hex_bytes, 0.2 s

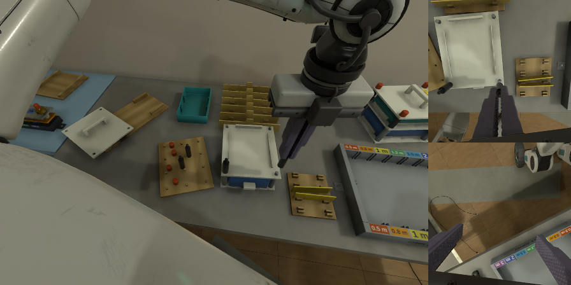R 497 276 -51, 0 100 0, -69 0 72, 128. L 151 331 239, -1 100 0, 100 1 -1, 6. Base. Head 29 52. Camera 495, 0 78 62, 100 0 0

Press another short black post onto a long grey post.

8008008008008008000007F78028E3800800800FFF800800800800800
